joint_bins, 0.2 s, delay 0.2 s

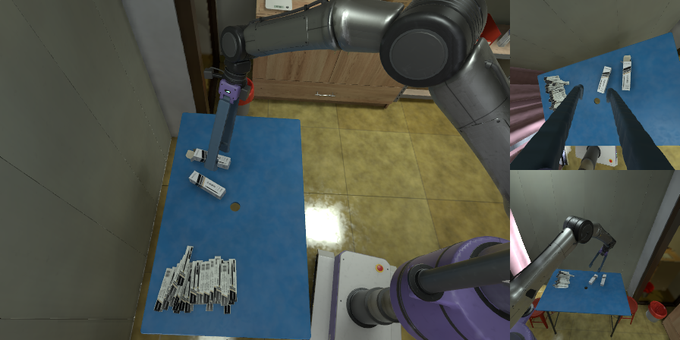R joints -64 56 69 22 57 -28, 295 848 283, -28 14 -95, 94 -15 -30, 82. Torso joints 336. Camera -198 653 1167, 46 5 -88, 21 -98 5

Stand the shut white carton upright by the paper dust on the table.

118 145 108 105 129 162 110 128
